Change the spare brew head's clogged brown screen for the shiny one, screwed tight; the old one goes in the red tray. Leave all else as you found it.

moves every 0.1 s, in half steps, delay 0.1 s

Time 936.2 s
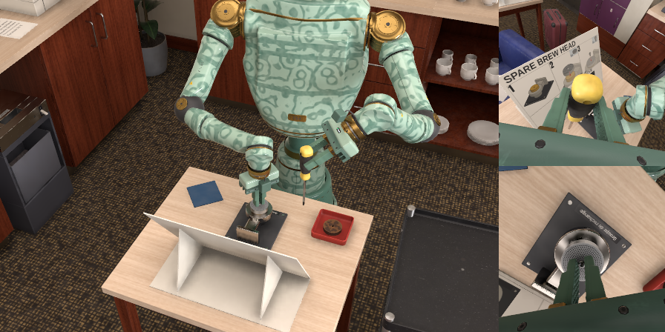C542 R503817558500600500593500537009e450762608 L530742519420557485480499598032e619751568

R502500501499612502500
R502500501499614502500
R502498501497612501500
R502500501498612499500
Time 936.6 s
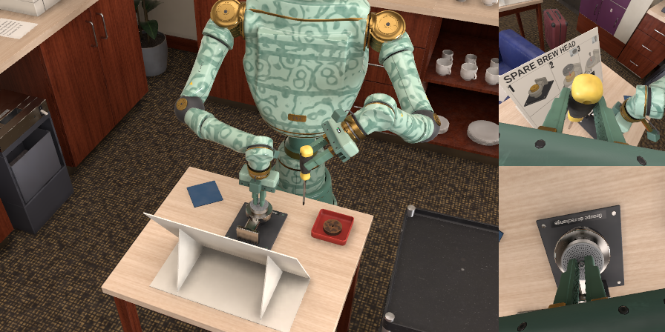C542 R503817558500600501590501456009e451762608 L530742520420557485480499598032e619751568

R502500501498604499500e501504503
R502498501500566500500
hold
hold
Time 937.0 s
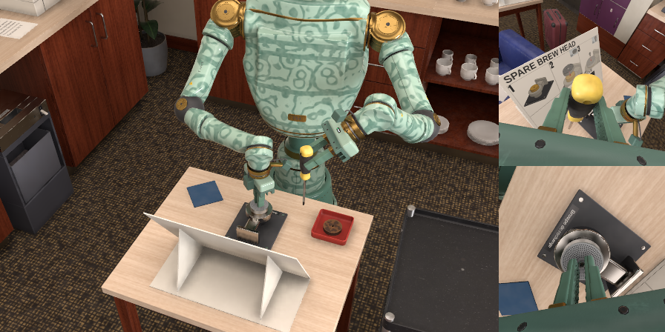C542 R503817558500600500541500409009e450762608 L530742519420557485480499598032e619751568

hold
R502498501500454500510
R502498501501408498500
R499500502501390498500
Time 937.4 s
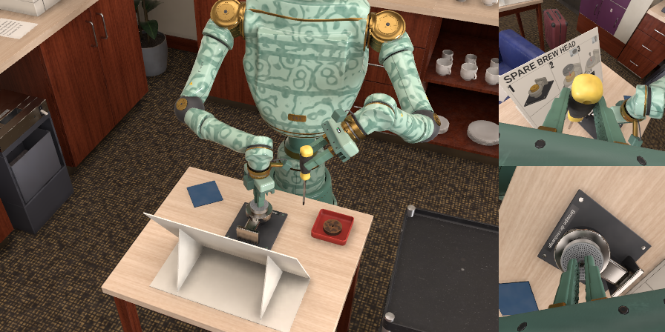C542 R503817558500600500551500414015e451762608 L530742520420557485480499598032e619751568

R497500501501388498500
R497500501501388498500e501504503
R500498500500388500500
R502500501500386500500
